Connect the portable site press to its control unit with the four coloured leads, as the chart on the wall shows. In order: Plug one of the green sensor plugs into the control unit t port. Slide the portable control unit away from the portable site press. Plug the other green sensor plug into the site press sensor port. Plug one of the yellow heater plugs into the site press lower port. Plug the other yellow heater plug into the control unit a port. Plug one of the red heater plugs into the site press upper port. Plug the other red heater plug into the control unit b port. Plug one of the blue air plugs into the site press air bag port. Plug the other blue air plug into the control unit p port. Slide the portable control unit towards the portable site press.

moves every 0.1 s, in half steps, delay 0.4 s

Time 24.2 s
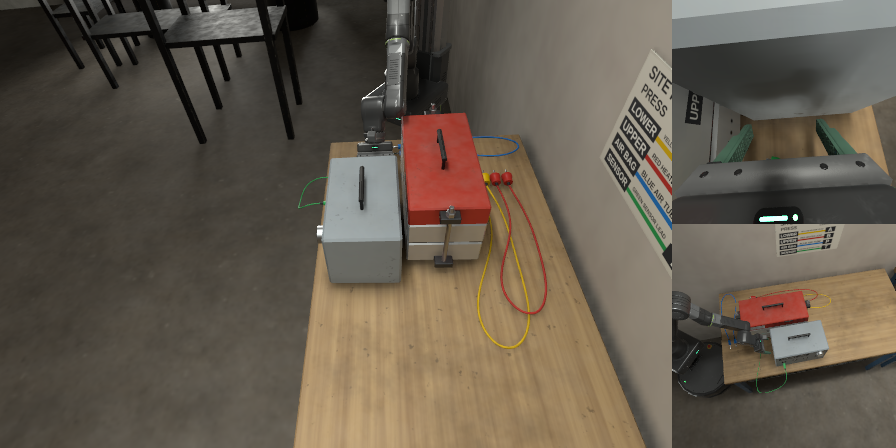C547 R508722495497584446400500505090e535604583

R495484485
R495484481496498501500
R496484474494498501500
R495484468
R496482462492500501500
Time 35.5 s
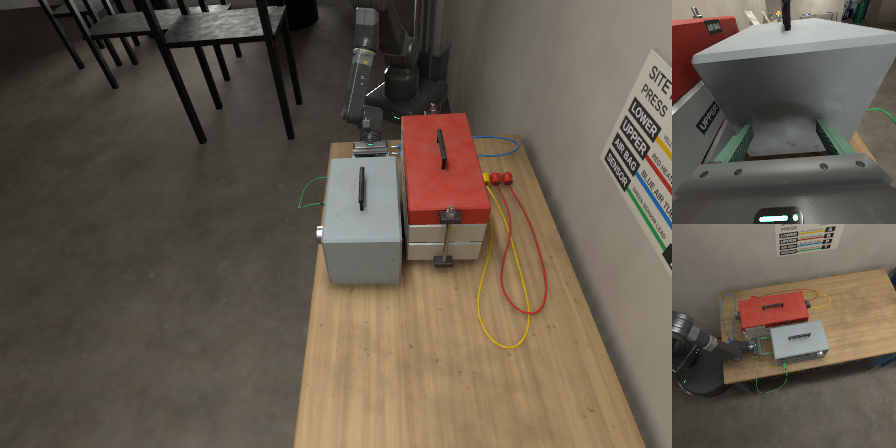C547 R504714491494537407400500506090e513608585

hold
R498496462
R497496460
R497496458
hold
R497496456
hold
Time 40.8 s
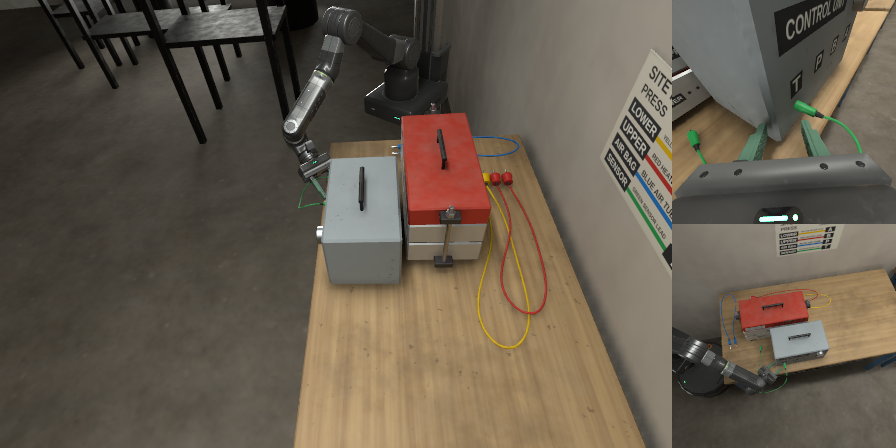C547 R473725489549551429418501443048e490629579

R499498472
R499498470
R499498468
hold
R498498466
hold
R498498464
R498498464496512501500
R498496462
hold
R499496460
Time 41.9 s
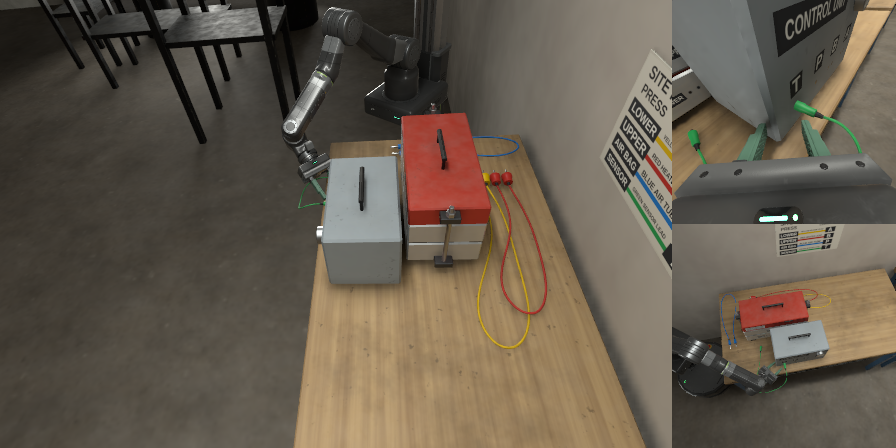C547 R473725489550551430418501443049e490629579

R499498458
hold
R499504496500500500510
hold
R501504492500506500504
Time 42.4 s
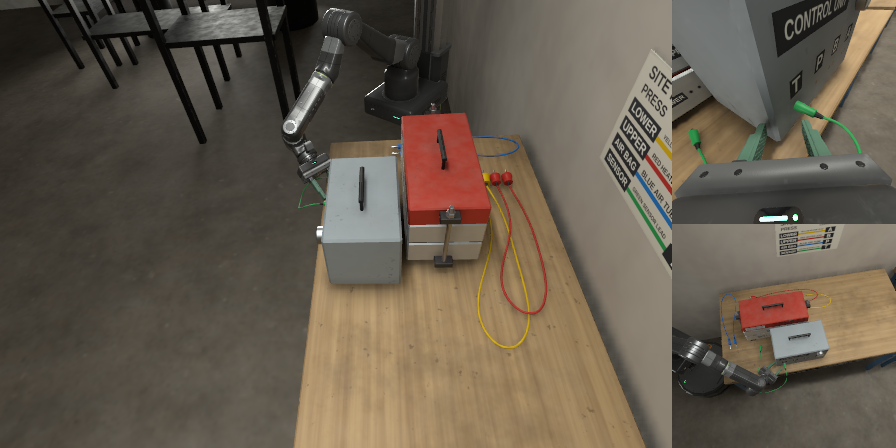C547 R473725489551551431419501442050e490630579

hold
R503496493
hold
R497494496
R486484513
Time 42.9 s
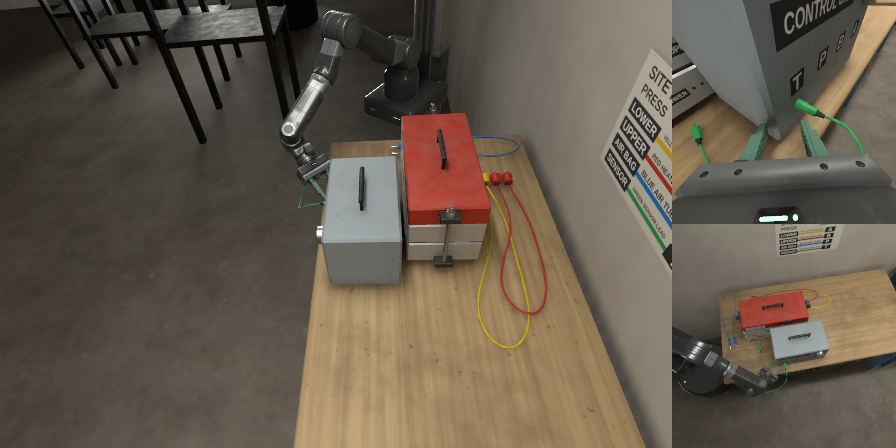C547 R473725488552552432420502440060e489630578

R472470535
R462452563503500504500
R459440582508496509500
R473430592514494512500
R488426593517492515500
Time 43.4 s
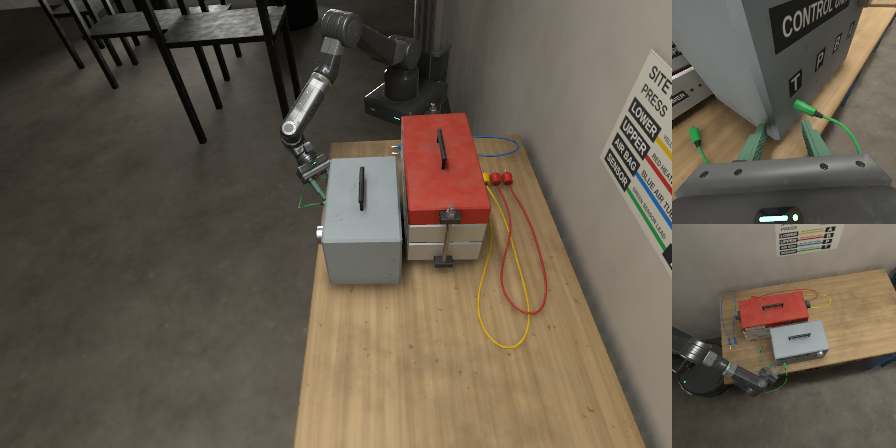C547 R471723490551552431419502441049e489628581

R501424591519490517500
R508424592519488517500
R514422591519488517500
R516422591519488517500
R516422591519490517500
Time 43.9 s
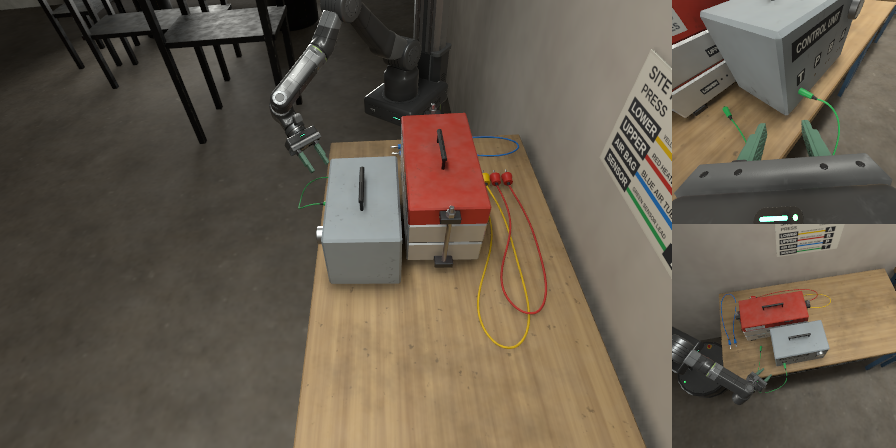C547 R463707512548563439422500438049e494609597

R516422591519490517500
R518420592519490517500
R518420592519492519500
R516422591518492521500
R517424588518492519500
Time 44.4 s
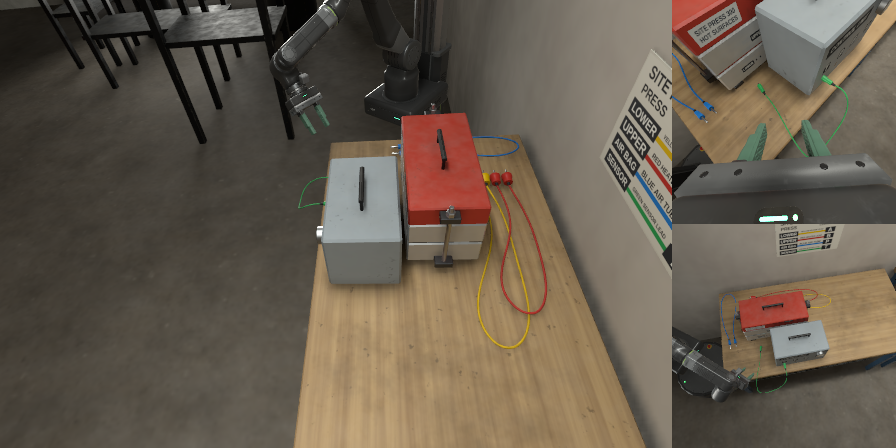C547 R467686536542579455428499431049e509593614

R515434579515494518500
R511446563513496514500
R506468537510496509500
R502490514505498503500
hold
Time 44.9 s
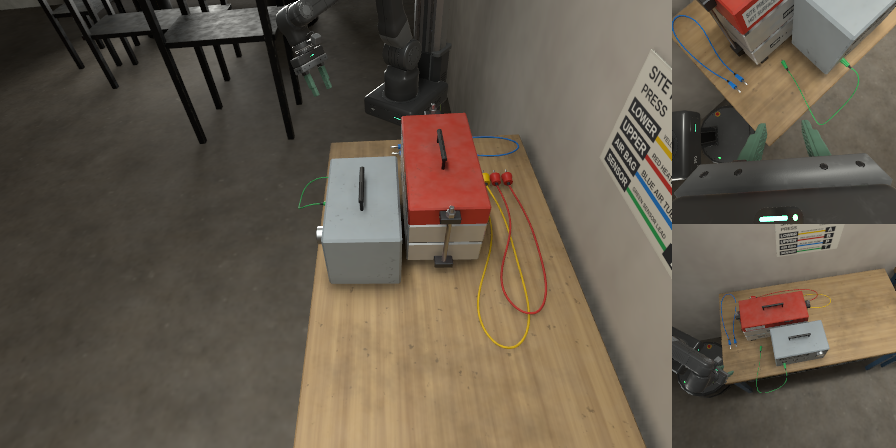C547 R471666560530591471433498426049e526583631

R502500500
hold
hold
hold
R502500500
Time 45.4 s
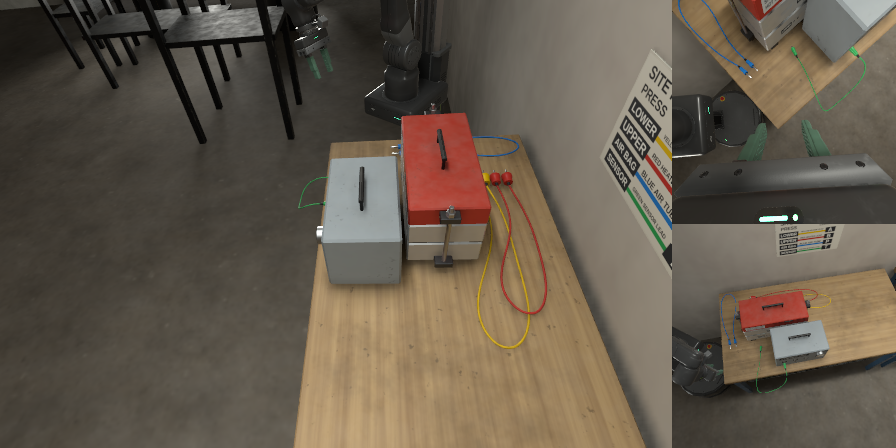C547 R472660566525594476434498425049e530582634

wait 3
B500499501
B501496505
B502490511
B504484518
R498498502 B506479525
B507474532
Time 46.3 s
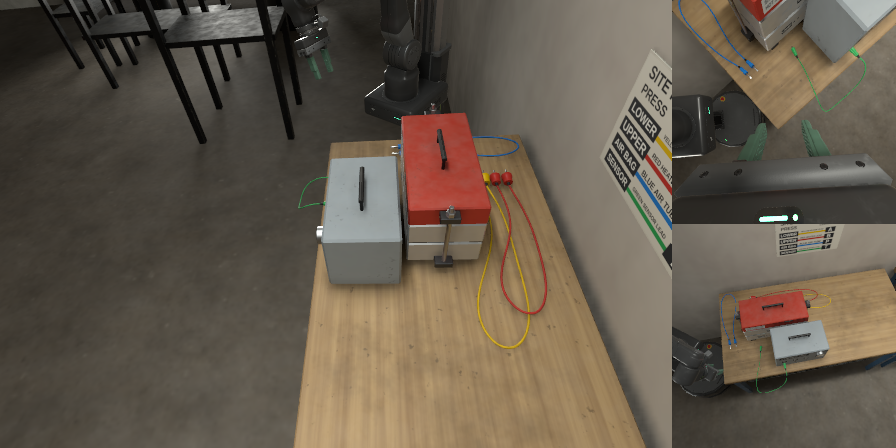C547 R472661566525594477435498424049e529582634

B509470538
B510465544
B512460549
B513455555
B515452560
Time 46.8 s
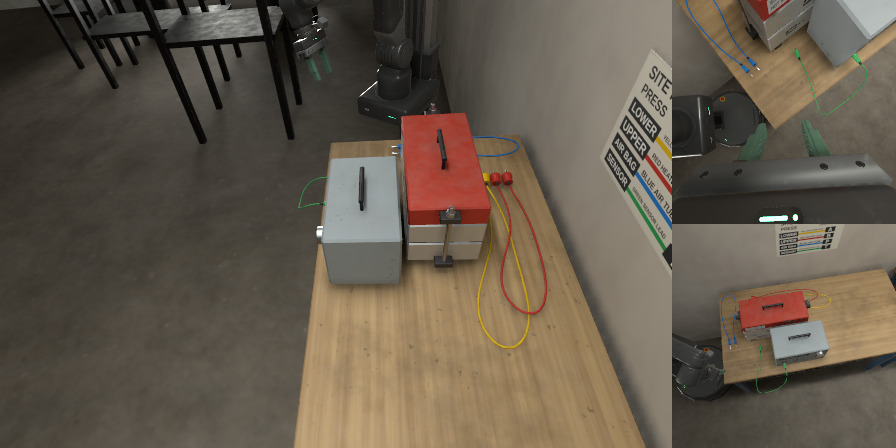C547 R471660563527594479443498418049e521582637

B516448564
B518445568
B519441573
B520439576
B520437579
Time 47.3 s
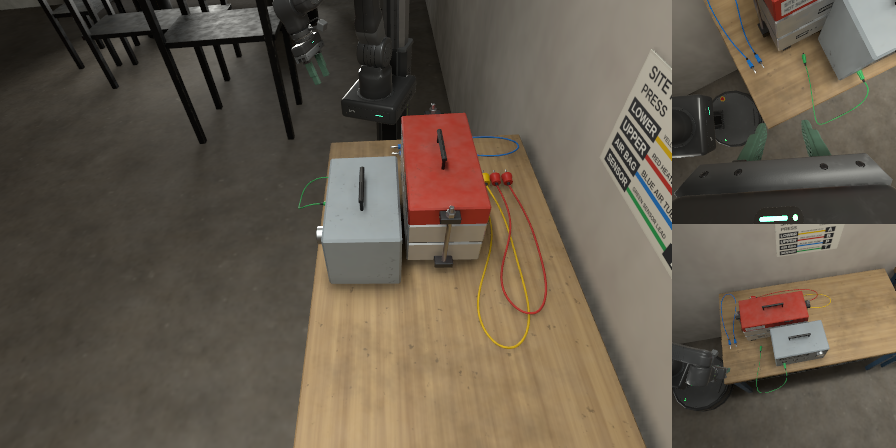C547 R470660557531594485461498408049e503582639

B521435581
B522433583
B523432585
B523431586
B523431586
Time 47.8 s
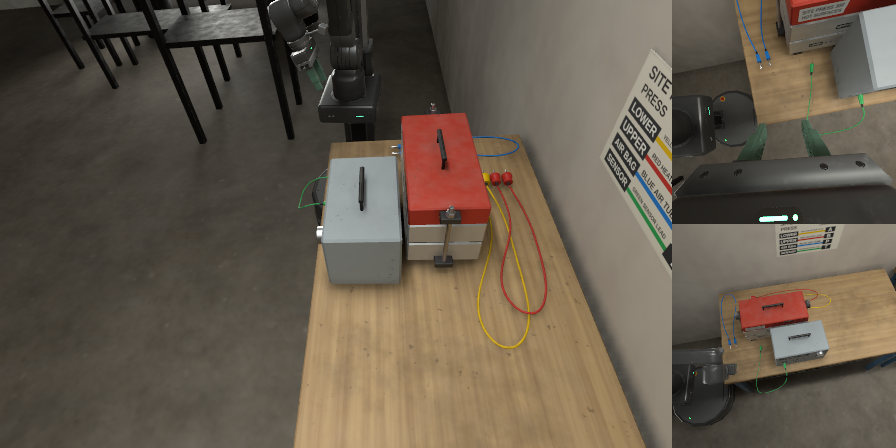C547 R471660548534594495489498401049e479582637

B523431586
B523432585
B522433584
B522434582
B521436580
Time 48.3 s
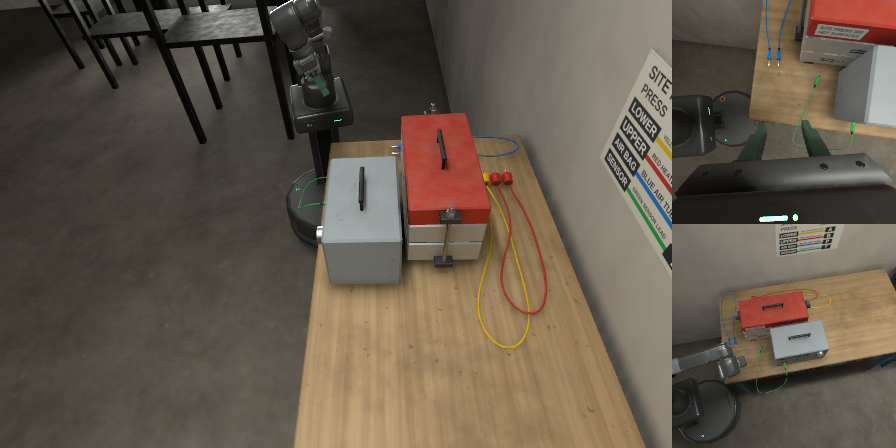C547 R474660539534594506521498402049e454582626

B520438577
B519440574
B518443570
B517447566
B516450562
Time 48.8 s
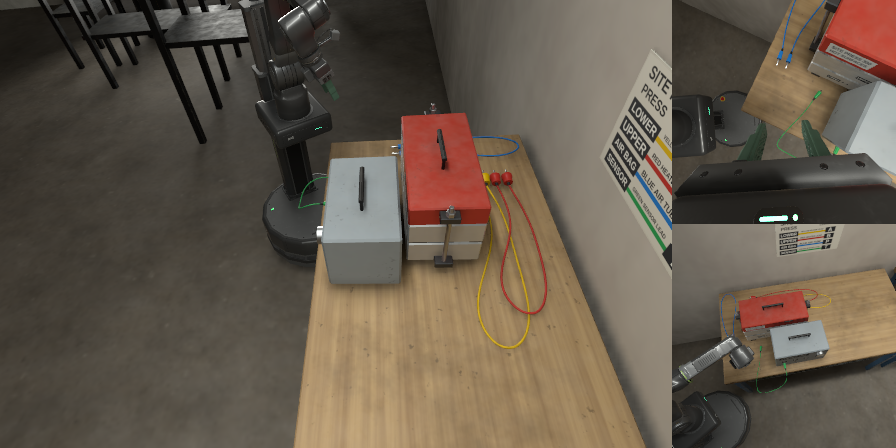C547 R480660532531594516549498413049e435582609

B514454557
B512458552
B511463546
B510467540
B508472534
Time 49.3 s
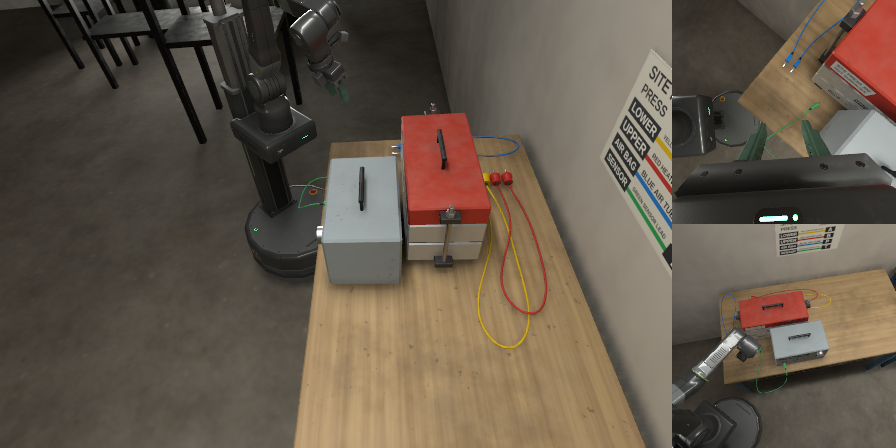C547 R486660527526594523569498427049e424582591

B506477528
B505483522
B503488515
B502493508
B501497503
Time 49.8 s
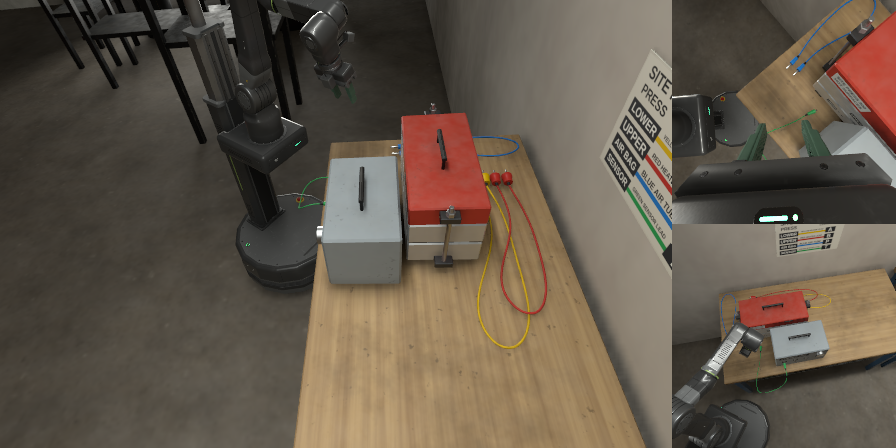C547 R490660525522594526579498438049e419582580

B501494504
B502487507
B505479511
B507472515
B508465520
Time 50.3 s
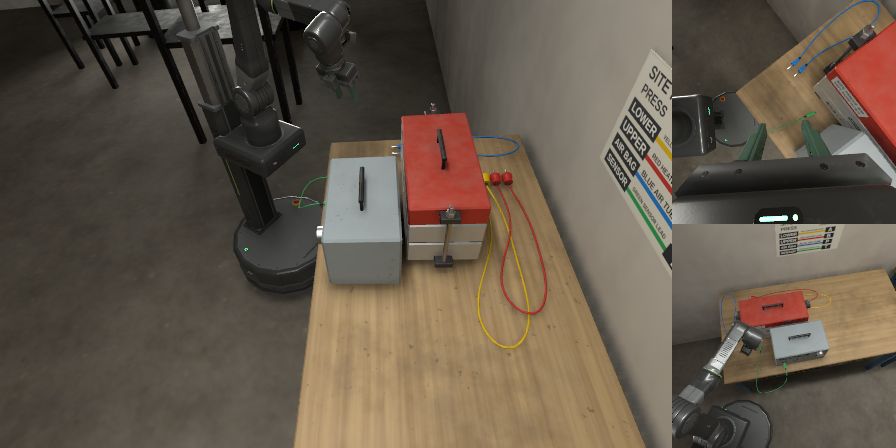C547 R492660526521594527581498441049e418582577

B509458523
B511452526
B513447529
B514443532
B515439534
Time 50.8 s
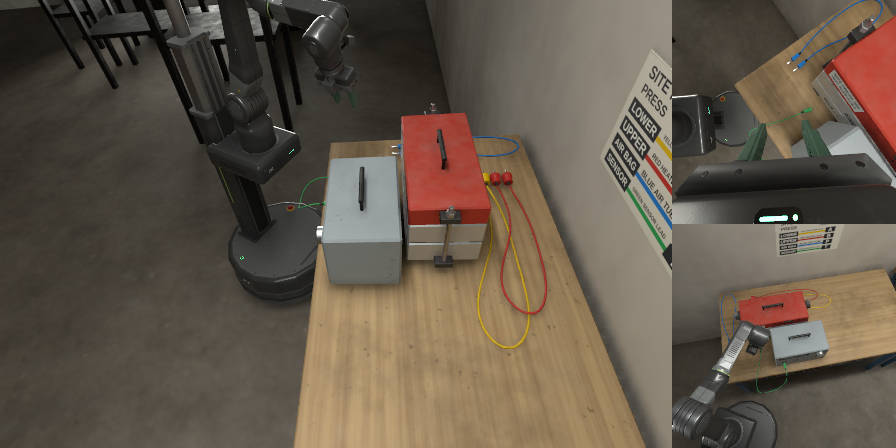C547 R489660517520594528584498446049e413582564

B516435536
B517432537
B518430538
B518430539
B518430540
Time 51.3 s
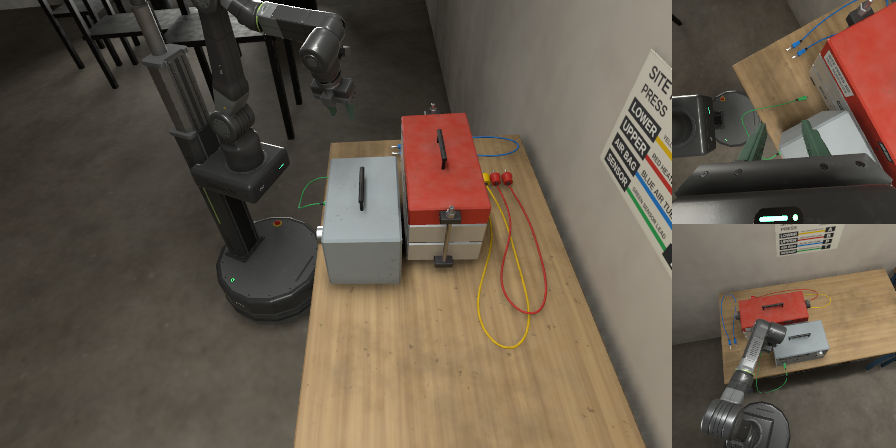C547 R487660499516594530590498456049e406582537

B517430539
B517431538
B516434536
B516437535
B515441533
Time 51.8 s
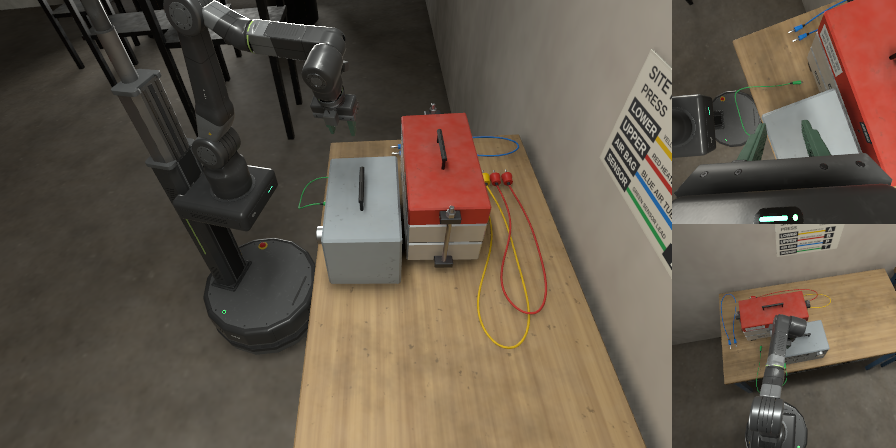C547 R488660478512594532595498470049e402582504

B513445530
B511450527
B510456525
B509462521
B508469517
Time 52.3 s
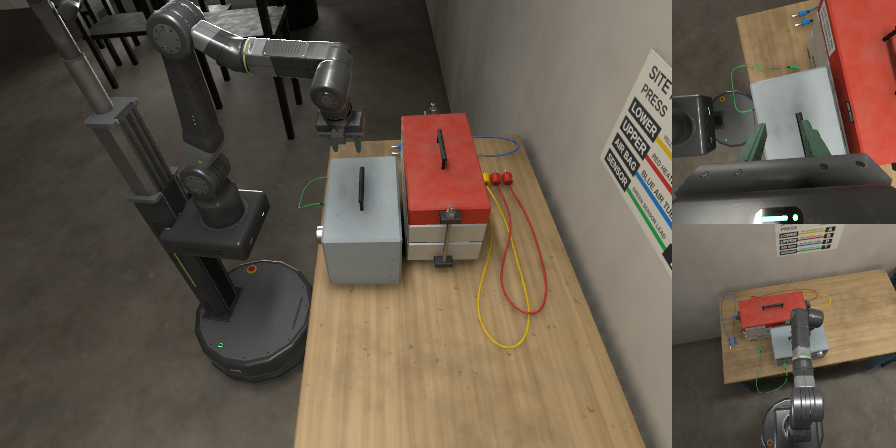C547 R490660459508594534598498482049e402582474

B506476513
B504483510
B502491505
hold
hold
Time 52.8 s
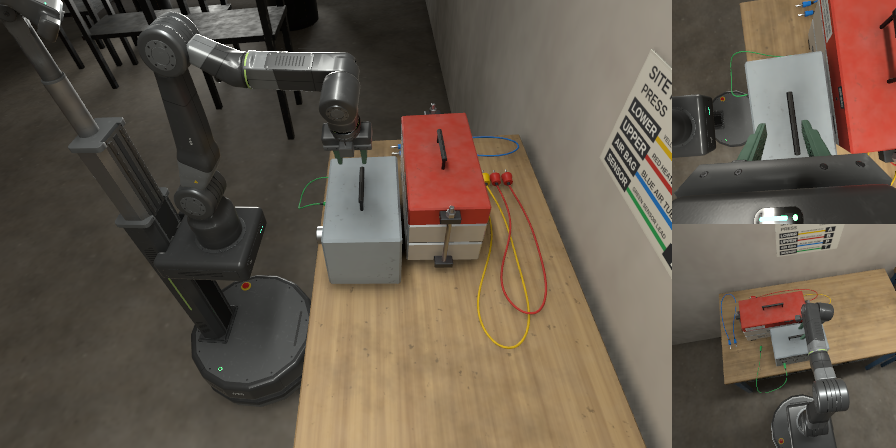C547 R493660449505594534599498490049e404582457

hold
hold
hold
E493499
E471497
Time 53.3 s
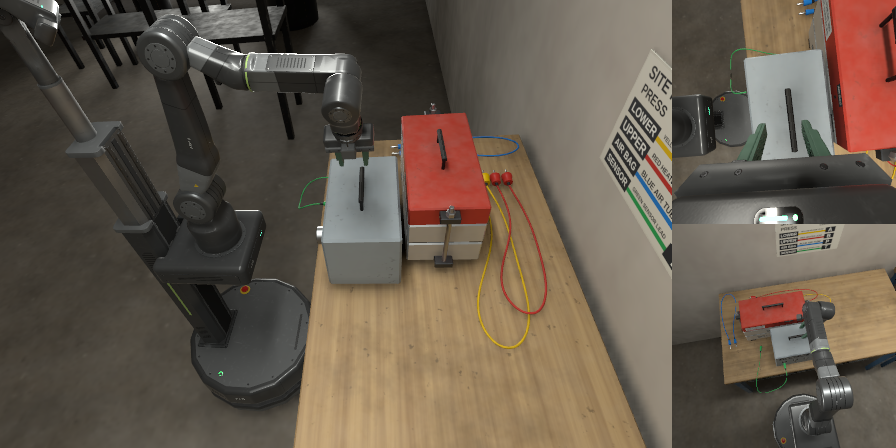C547 R493660448505594534600498490049e404582455

E439494
E411492
E399490
E408491
E436494
hold
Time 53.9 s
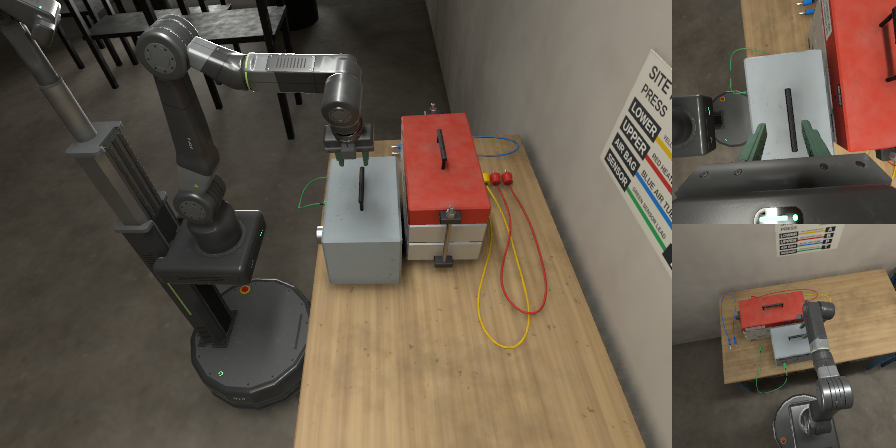C547 R493660448505594534600498490049e404582455

hold
hold
hold
hold
hold
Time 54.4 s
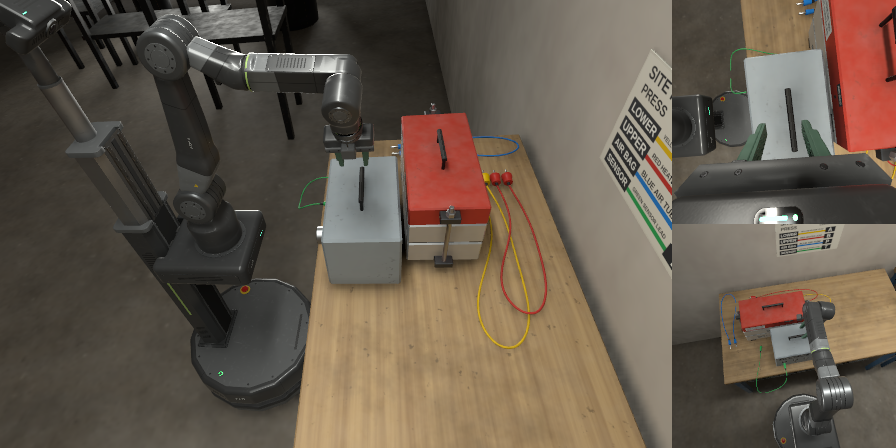C547 R493660448505594534600498490049e404582455

R499508492500500500491
R502520482
R505532469500498502500
R505536463
R507538463
R505538465500498500500
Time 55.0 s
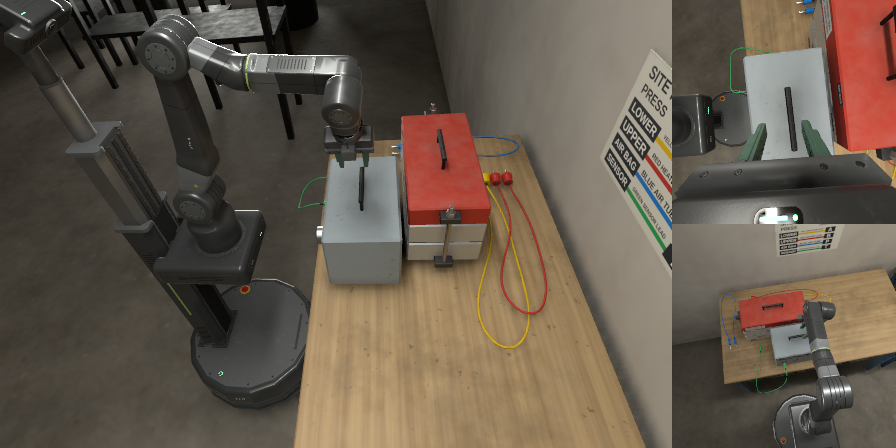C547 R494663446505594534600498491049e406582455

R505542471
R504544482
R502546498498500500500
R499546508
R499540514
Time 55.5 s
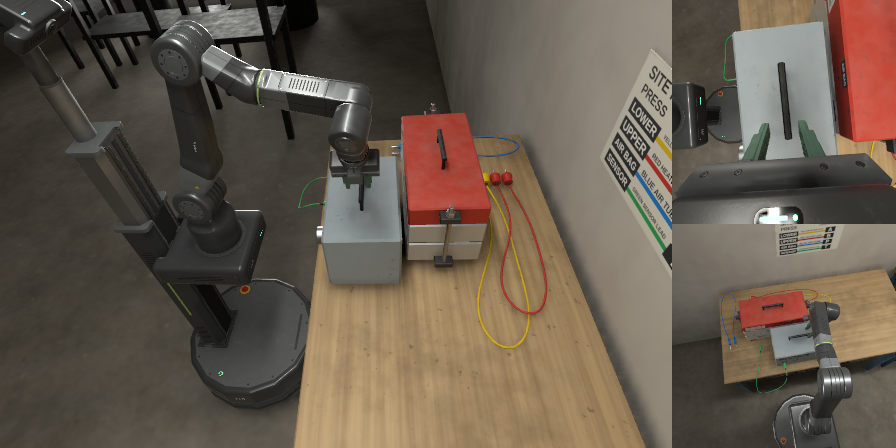C547 R496673437503594535600500493040e414585451

R499532512500500500500
R499516508
hold
hold
R498500500500500500460
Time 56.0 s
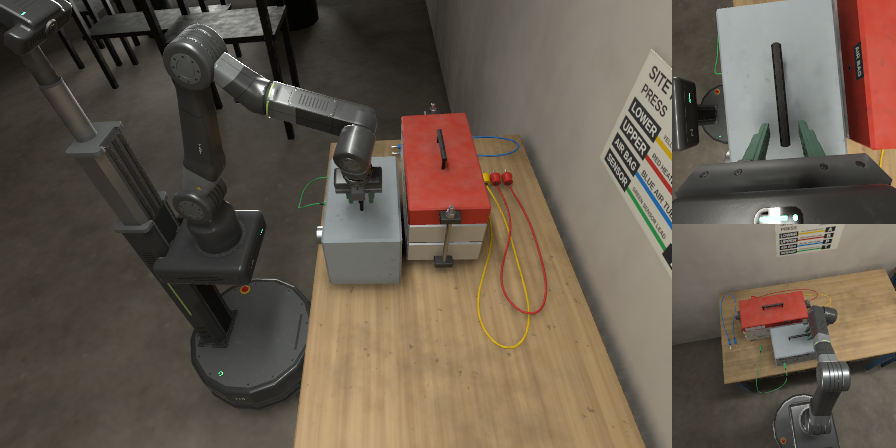C547 R497685438503594534600500493040e419586450

R498500500
hold
hold
hold
hold
hold
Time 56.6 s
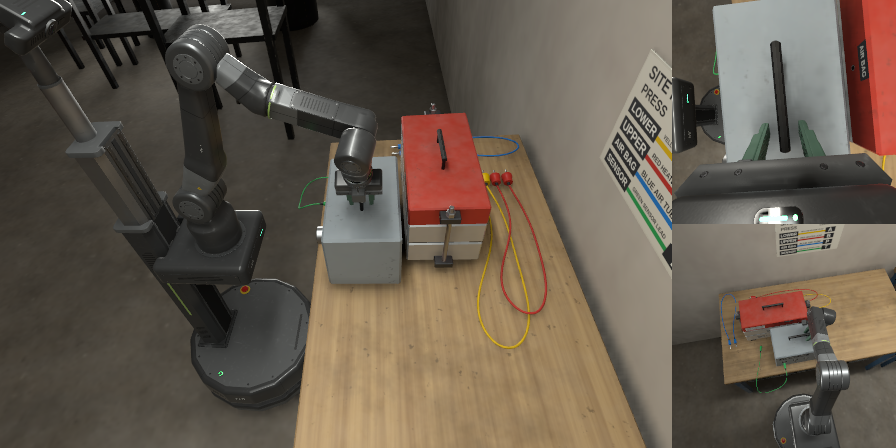C547 R496685439502594534600500493036e419586450

hold
R496492500
R496484500
R496478496
R495474494
R493470487
R490472481
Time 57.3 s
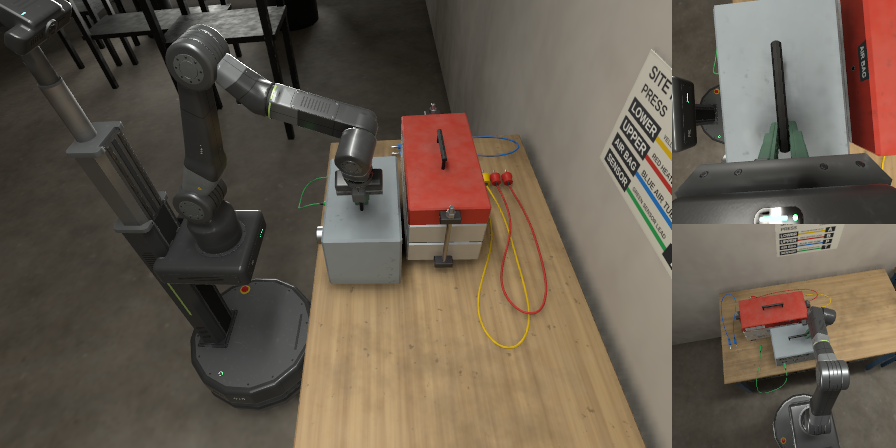C547 R497685439502594534600500494013e419586450

R488474473
R487478469
R487480471
hold
hold
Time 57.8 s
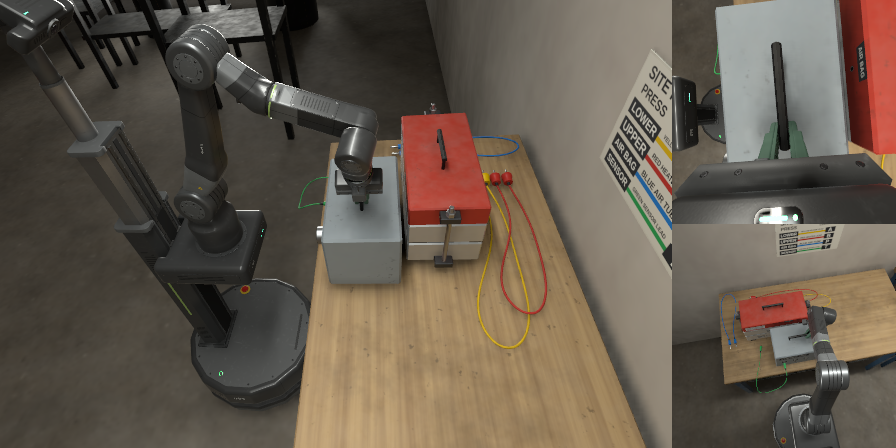C547 R496684438502594535600500494013e418586450

hold
R493494493498500500500
R498498500500500500519
R498498502
hold
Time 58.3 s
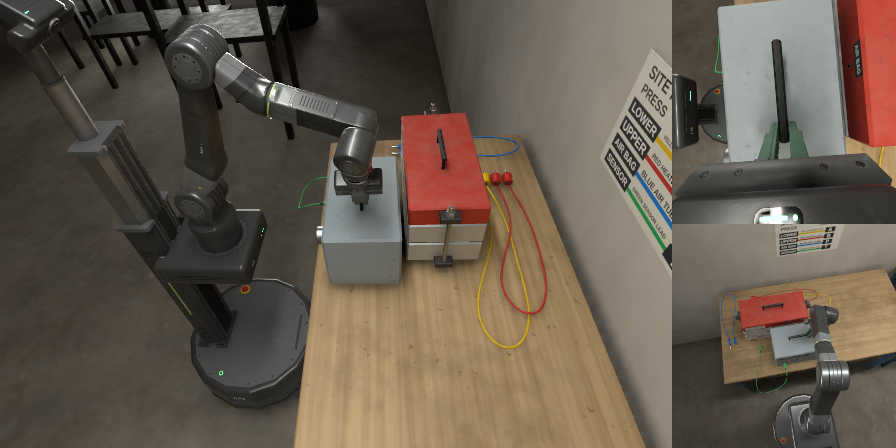C547 R496683437503594535600500494013e418586450

hold
hold
hold
R500498500
R497482494
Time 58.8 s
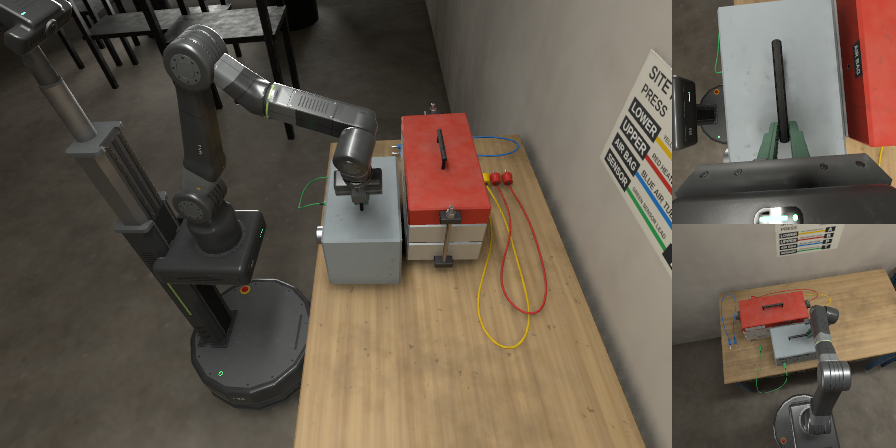C547 R496683436503594535600499493032e418586450

R495466488
R491460489507512493500
R486466495515526485500
R478478502524540476500
R475488508532550471500
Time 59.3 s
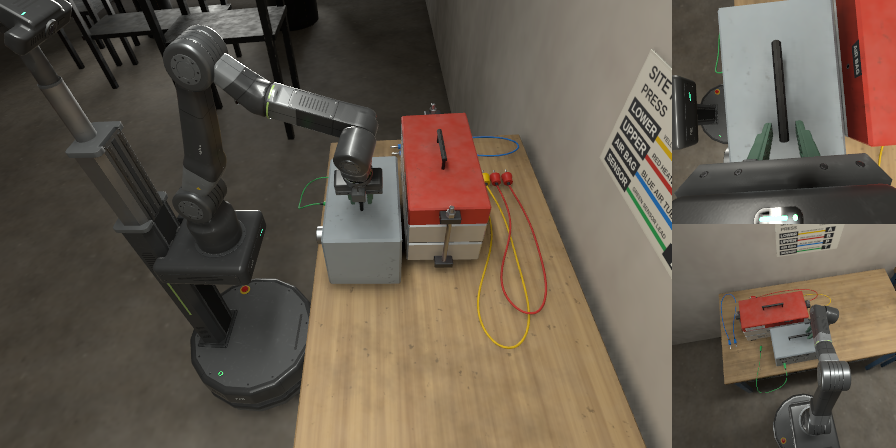C547 R496681436503594535600500493032e417586450

R475492508533554469500
R474494506533554469500
R478496506533554469500
R484500503533556469500
R492508499533556469500
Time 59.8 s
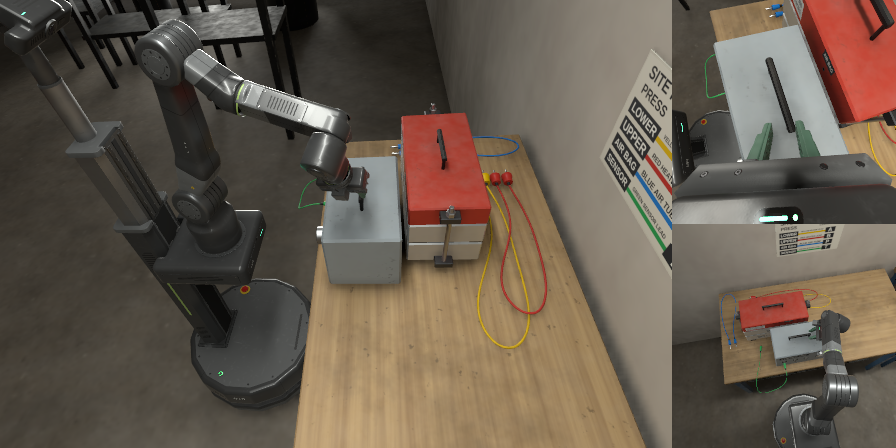C547 R492675436533582547591486461032e400581451

R498512496533556469500
R499514494533556469500
R499516494532554471500
R505520493528546473500
R516524495524538478500
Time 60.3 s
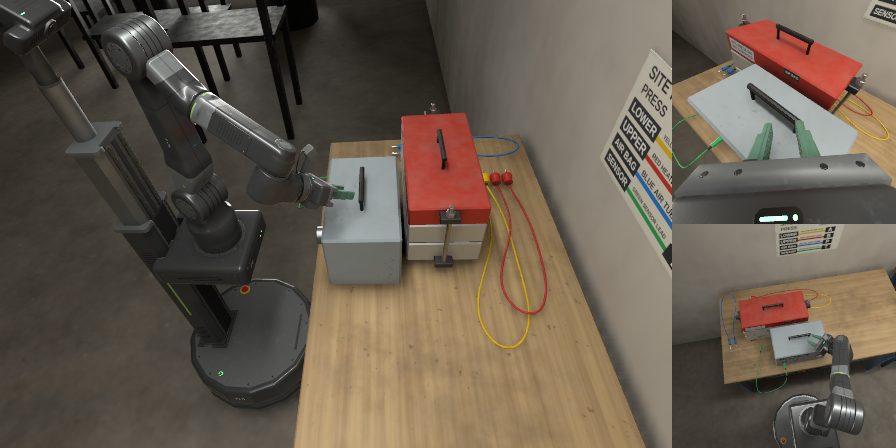C547 R488675436577551539553484417032e388580454

R524528494515522485500
R526526498505508490500
R518514500
R506504503
hold
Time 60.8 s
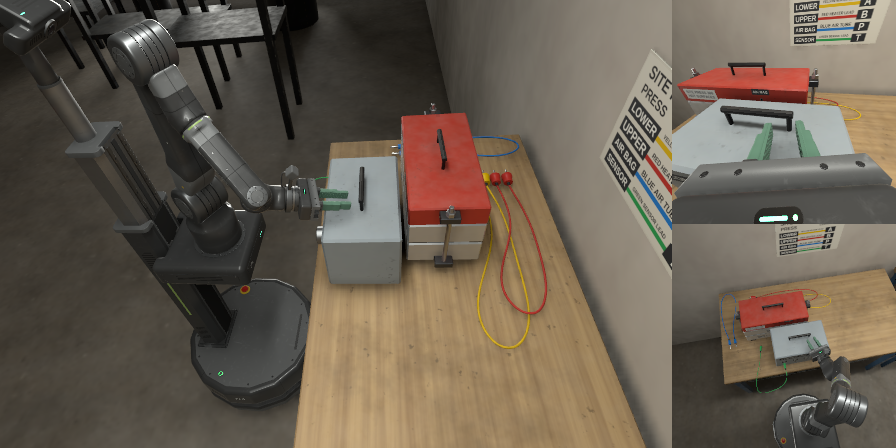C547 R490681435596524511511500401032e400582444

hold
hold
hold
hold
R502498502
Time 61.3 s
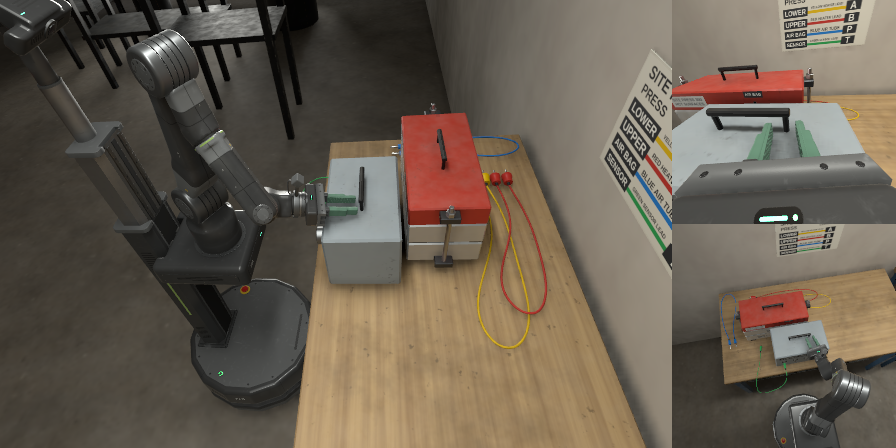C547 R493684435597521510510500401032e405583441

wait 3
R506502501
R512504501
R520504500
R522504502
R520504502
R516504501
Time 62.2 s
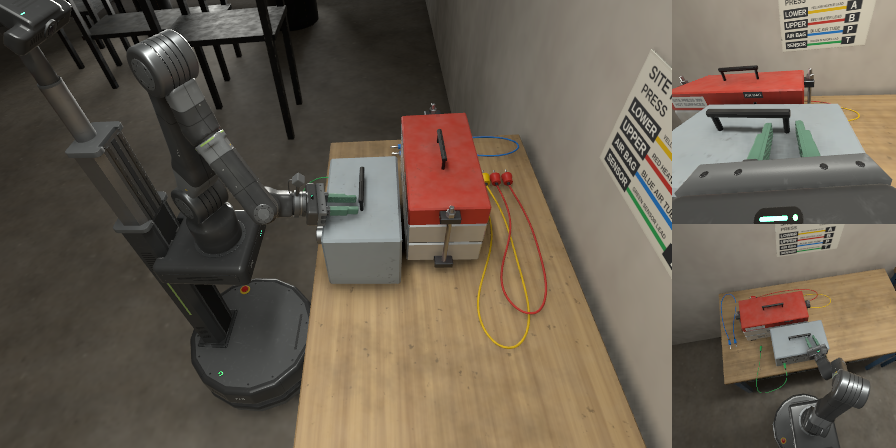C547 R494684435597521510510500400032e406584440

hold
hold
R498498500500500500468
hold
hold
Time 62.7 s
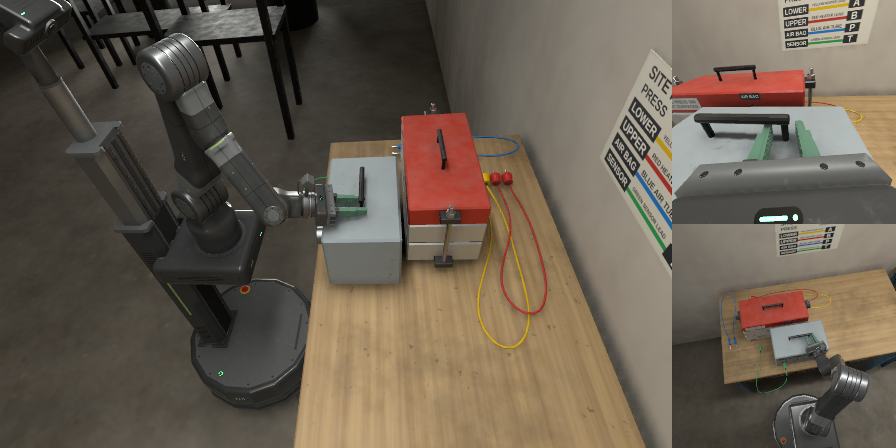C547 R500685435597521510510500401032e410585439

hold
hold
hold
hold
hold
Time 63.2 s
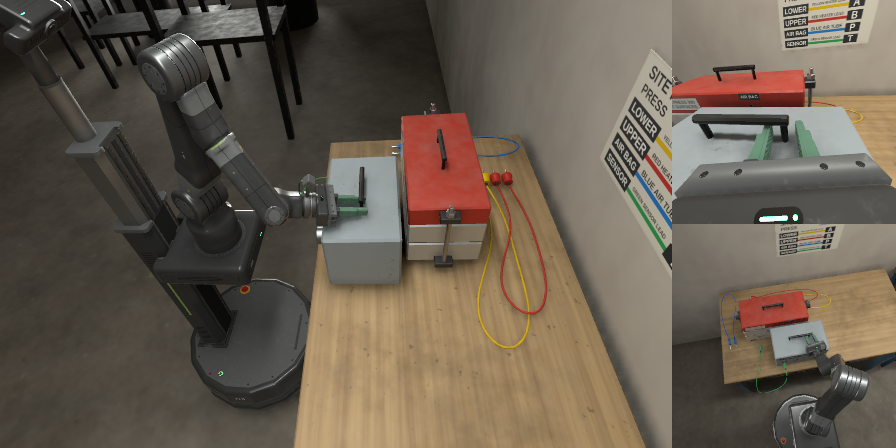C547 R499685434597521510510500401011e410585439

R498492502
R498484502
R498476502
R498468502
R498468498
R497464494
R497464486
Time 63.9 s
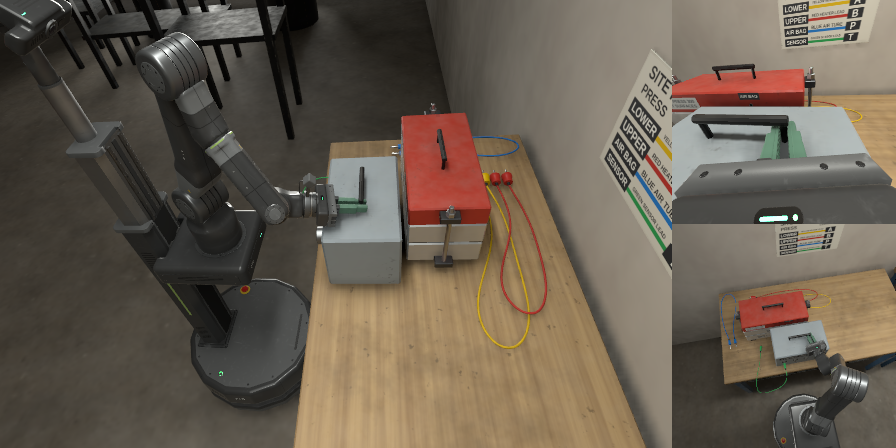C547 R500685434597523510511500401010e408584441

R494496501500500500500
hold
hold
hold
hold
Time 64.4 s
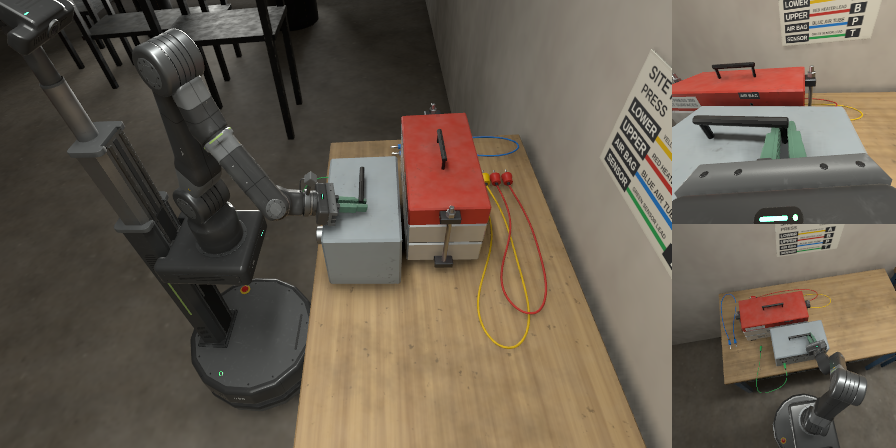C547 R499685434596525510511500401010e406584442

R494498501
R496500500
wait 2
R496498500
R496494500
R496488500
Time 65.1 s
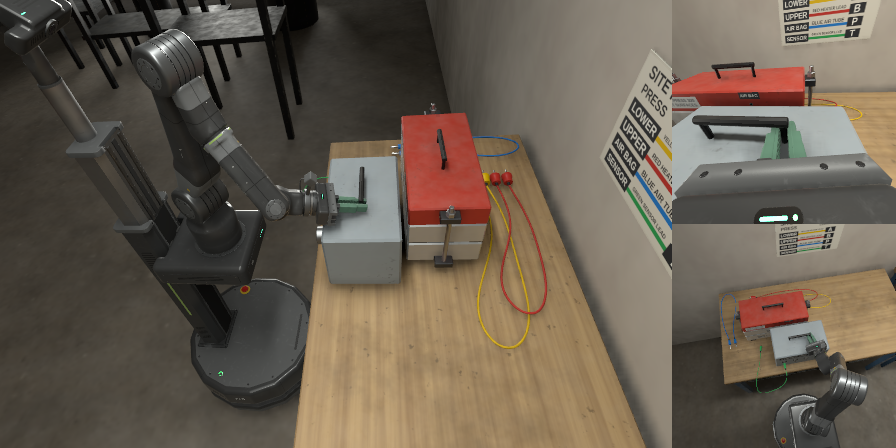C547 R499685434596525510511500401010e407584441

R496484500
hold
hold
hold
hold
R496482500e483502512
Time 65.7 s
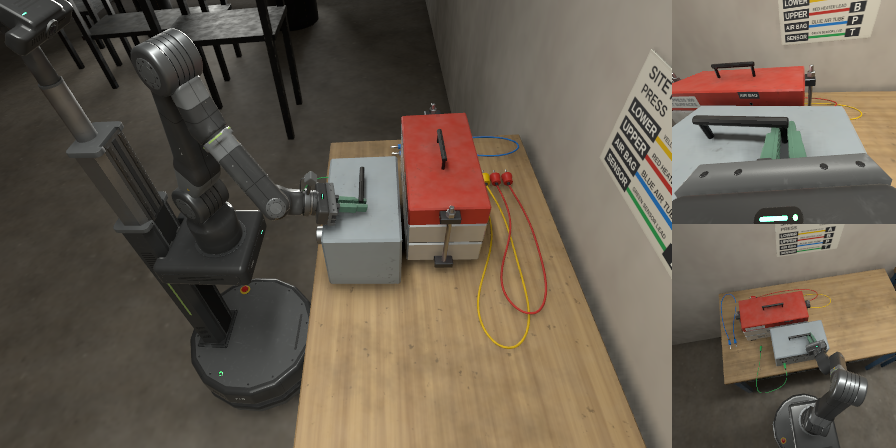C547 R499685434596526510510500401010e406584442

Re475506516
Re472510521
Re468512521
Re464516523
Re462520525
Re458524528
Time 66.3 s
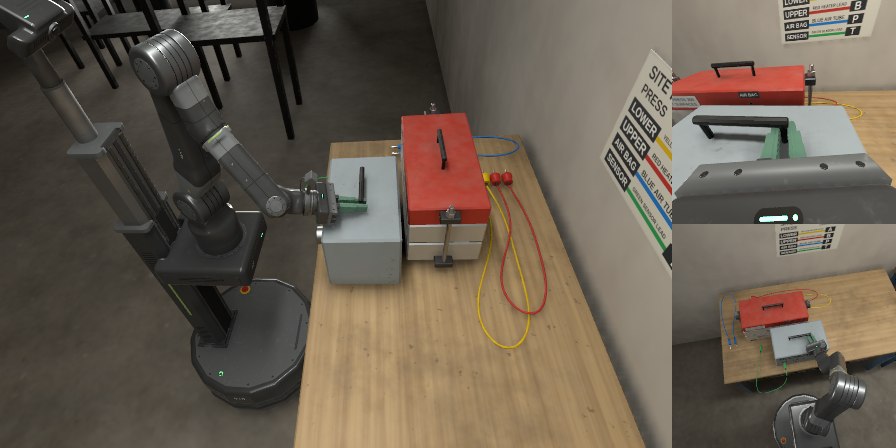C547 R499685434596527510511500401010e403585444

Re456528528
Re454530528
Re454534528
Re454538528
Re454540526
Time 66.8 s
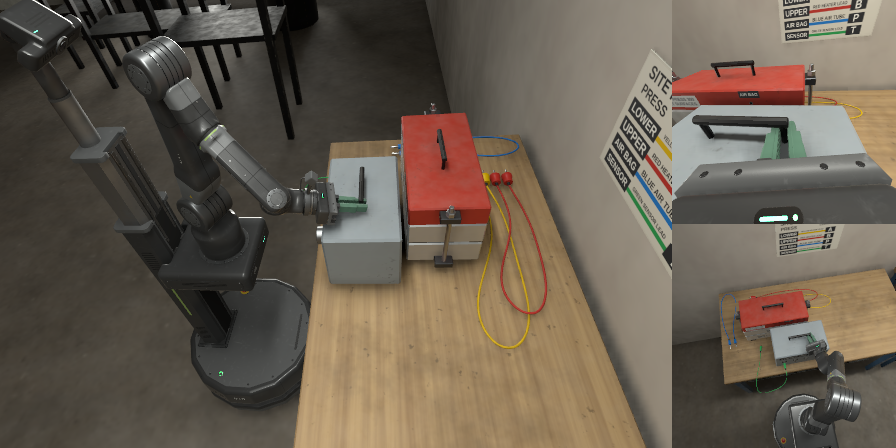C547 R499685434596527510511500401010e394591451

Re456540524
Re460540522
R498482500e462540520
Re464542519
Re463544517
